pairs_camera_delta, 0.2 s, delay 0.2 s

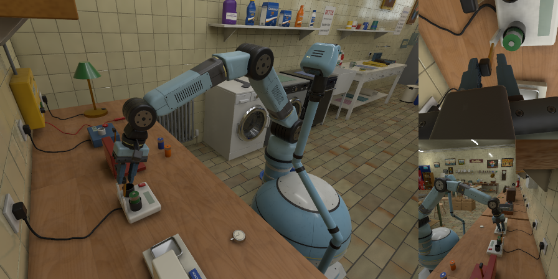R -273 127 689, -30 90 30, 76 4 64, 25. Camera 634, 4 -87 -49

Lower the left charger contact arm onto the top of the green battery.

position x=+17 y=+2 z=+16 rotation rx=-1.6 ry=-1.5 rz=+1.7
